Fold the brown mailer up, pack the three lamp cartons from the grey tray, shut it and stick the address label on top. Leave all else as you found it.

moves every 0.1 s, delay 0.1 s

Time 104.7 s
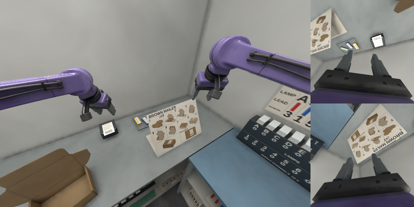C537 R552567354502593537400500507056e609536280 L443586350503593537400500507057e395528255

B508500415
B508500417
B508500421
B507500425
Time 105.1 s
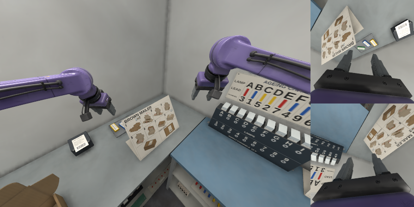C537 R552567354502593537400500507056e609536280 L443586350503593537400500507057e395528255

B506500429
B506500434
B506500440
L499500499 B505500446
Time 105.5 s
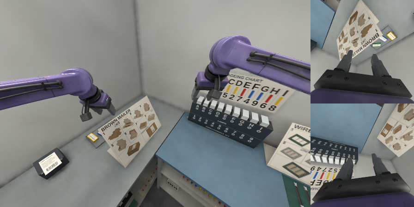C537 R552567354502593537400500507056e609536280 L443586350503593537400500507057e395528256

R499500500 B505500452
B504500459
R498500500 B503500466
B503500474
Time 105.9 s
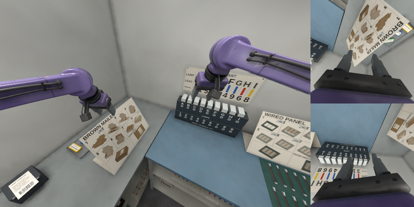C537 R552567353502593537400500507056e610536279 L443586350503593537400500507057e395528257

L499499499 B502500482
L498500500 B501500489
R498499500
L498500499
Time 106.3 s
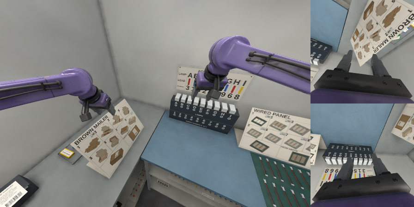C537 R551567354502593537400500507056e610536278 L442586350503593537400500507057e396528258

R499499500
hold
hold
hold
